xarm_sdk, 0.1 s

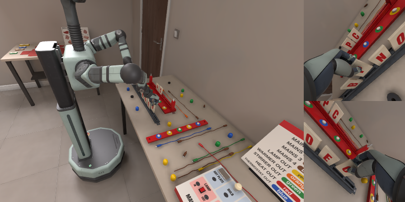R 462 -250 91, 0 0 -100, 100 0 0, 1, tips 13 32 104, 20 46 106, 6 46 105, -8 34 51. L 467 11 84, 1 0 -100, -100 0 -1, 1, tips 13 -31 104, 20 -44 105, 5 -44 105, -9 -34 51. Base. Camera 93 -955 714, 36 72 -60, 91 -40 7
right.set_servo_cartesian([462.4, -249.6, 90.6, 179.8, 0.3, 90.1])
right.set_gripper_position(14)
right.move_thumb(12.9, 32.1, 104.2)
right.move_index(19.9, 46.1, 105.5)
right.move_middle(5.6, 46.0, 105.2)
right.move_ring(-8.3, 33.7, 51.5)
left.set_servo_cartesian([467.4, 11.2, 84.2, -179.3, 0.1, -89.8])
left.set_gripper_position(13)
left.move_thumb(12.8, -30.6, 104.3)
left.move_index(20.0, -44.5, 105.3)
left.move_middle(4.8, -44.4, 105.3)
left.move_ring(-8.7, -33.7, 51.3)
base.move(0.0, 0.0, 0.0)

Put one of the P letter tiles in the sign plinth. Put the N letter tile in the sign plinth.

right.set_servo_cartesian([489.3, -236.0, 111.7, 179.1, 0.2, 89.6])
right.set_gripper_position(0)
right.move_thumb(14.6, 46.1, 98.9)
right.move_index(18.4, 39.3, 103.1)
right.move_middle(4.8, 39.1, 102.1)
right.move_ring(-8.3, 33.7, 49.5)
left.set_servo_cartesian([489.3, 22.9, 99.7, -178.6, 0.1, -89.8])
left.set_gripper_position(0)
left.move_thumb(14.8, -43.6, 99.3)
left.move_index(18.4, -37.2, 102.4)
left.move_middle(4.5, -37.0, 101.0)
left.move_ring(-8.7, -33.7, 49.3)
base.move(-0.1, -0.1, 0.0)
